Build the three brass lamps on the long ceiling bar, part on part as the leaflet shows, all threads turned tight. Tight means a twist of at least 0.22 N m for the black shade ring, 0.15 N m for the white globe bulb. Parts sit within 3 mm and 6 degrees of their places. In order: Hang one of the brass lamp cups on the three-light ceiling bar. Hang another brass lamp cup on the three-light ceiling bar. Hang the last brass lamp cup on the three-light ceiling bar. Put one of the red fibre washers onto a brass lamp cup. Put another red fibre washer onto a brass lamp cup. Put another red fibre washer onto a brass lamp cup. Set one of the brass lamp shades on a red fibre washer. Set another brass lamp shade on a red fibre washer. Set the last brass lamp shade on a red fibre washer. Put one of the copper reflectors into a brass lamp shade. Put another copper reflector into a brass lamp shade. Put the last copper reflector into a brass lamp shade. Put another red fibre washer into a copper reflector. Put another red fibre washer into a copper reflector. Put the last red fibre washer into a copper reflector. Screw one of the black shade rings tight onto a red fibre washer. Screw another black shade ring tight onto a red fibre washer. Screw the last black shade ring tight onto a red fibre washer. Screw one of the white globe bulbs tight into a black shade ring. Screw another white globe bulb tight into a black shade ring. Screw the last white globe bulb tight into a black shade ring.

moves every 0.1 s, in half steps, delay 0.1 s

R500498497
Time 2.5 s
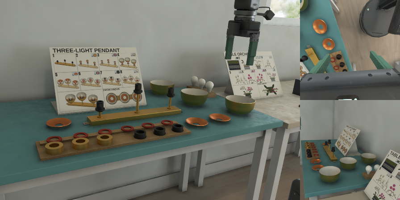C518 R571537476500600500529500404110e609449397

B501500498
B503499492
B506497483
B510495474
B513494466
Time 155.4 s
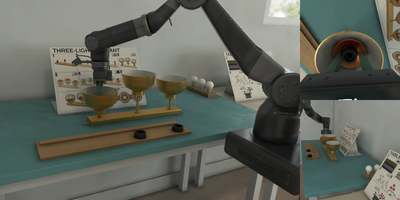C518 R451588507500600500486500599048e528485480

R503498500500406500500
R502498501500384500500
R502498501500380500500
R503498500500378500500
R503498500500378500500
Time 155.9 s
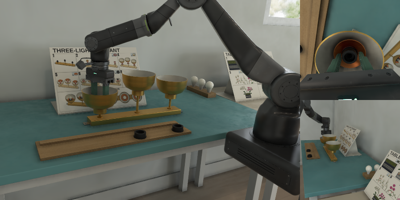C518 R451588507500600500414500551048e528485480

R501498498500378500500
R501498498500378500500
R501498498500378500500
R503498500500378500500
R503498500500378500500
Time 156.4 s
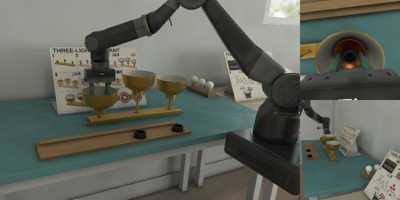C518 R451588507500600500417500445048e528485480

R503498500500380500500
R501496498500380500500
R501498498500378500500
R503498500500378500500
R503498500500378500500
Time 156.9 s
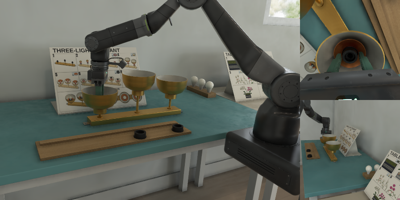C518 R451588507500600500513500401048e528485480

R503498500500378500500
R501498498500378500500
R503498500500380500500
R504498498502380501500
R504498498502378501500
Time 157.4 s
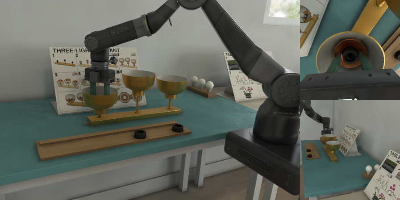C518 R451588507500600500595500467048e528485480

R503498500500386500495
R502498501500428500500
hold
R501496498500496500500
R501498498500500500495
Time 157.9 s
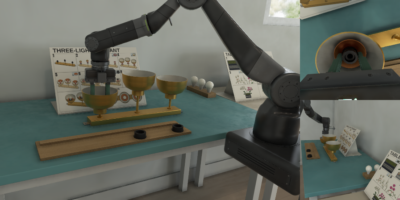C518 R451588507500600500595500532043e528485480

R503498500
R503498500500508500495
R501498498500550500500
R501498498500594500500
R501498498500616500500
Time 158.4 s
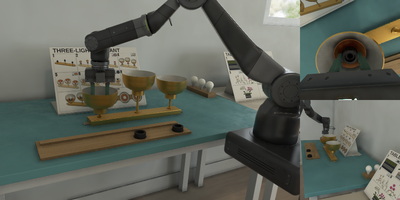C518 R451588507500600500600500508041e528485480

R501498498500622500500
R501498498500622500500
R501498498500622500500
R500498500500622500500
R500498500500622500500
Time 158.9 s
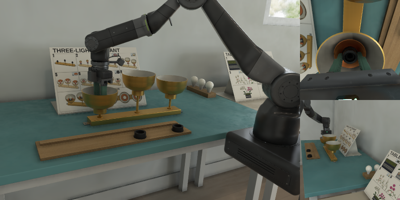C518 R451588507500600500552500414041e528485480

R500498500500620500500
R500498500500620500500
R500498500502622501500
R500498500502622501500
R502498501502622501500
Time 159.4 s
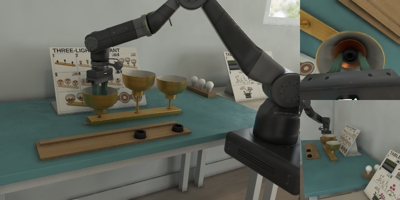C518 R451588507500600500446500416041e528485480

R502498501502622501500
R502498501500622500500
R502498501500622500500
R502498501500622500500
R502498501500622500500
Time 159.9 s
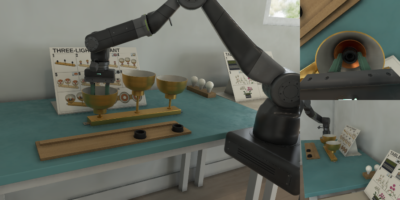C518 R451588507500600500401500511040e528485480

R502498501500622500500
R502498501501622498500
R503498500501622498500
R503498500500612500500
R503498500500572500500
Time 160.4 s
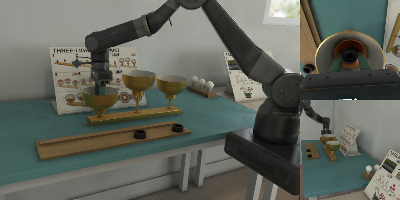C518 R451588507500600500466500594040e528485480

R503498500500528500500
hold
hold
R503498500500500500510
R503498500500500500507
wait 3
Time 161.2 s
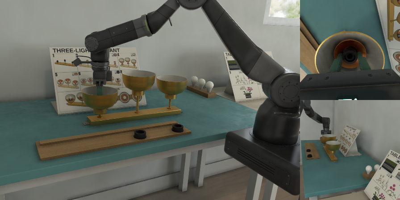C518 R451588507500600500487500599040e528485480

hold
R503498500500492500500
R503498500500450500500
R502498501500406500500
R502498501500384500500
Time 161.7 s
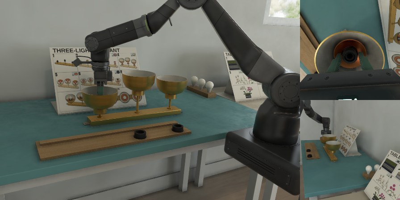C518 R451588507500600500473500596047e528485480

R503498500500380500500
R501498498499380502500
R501498498499380502500
R502498501500380500500
R503498500500378500500
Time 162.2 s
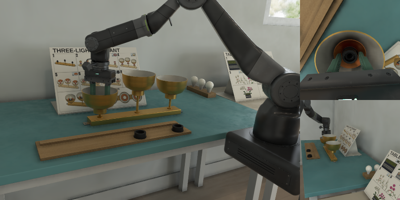C518 R451588507500600500405500532047e528485480

R501498498500378500500
R501496498500380500500
R501498498500380500500
R501498498500380500500
R503498500500380500500
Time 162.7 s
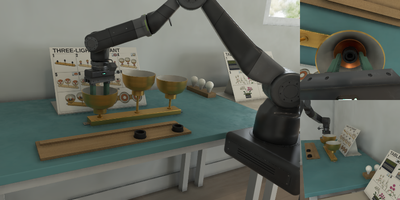C518 R451588507500600500429500429047e528485480

R503498500500380500500
R503498500500380500500
R501498498499388502495
R501498498499428502500
R503498500502472501500
